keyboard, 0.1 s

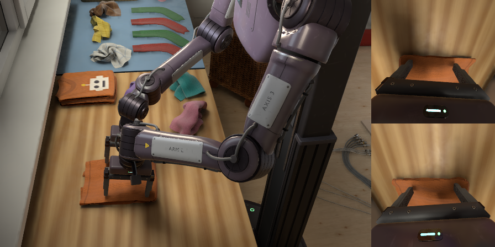R -160 919 900, -16 99 -1, 98 16 10, 106. L -144 918 773, -16 99 -2, -98 -16 -11, 106. Base. Camera 1717, 2 65 76, 100 -3 0

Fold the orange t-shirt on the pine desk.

R> d3 L> d2
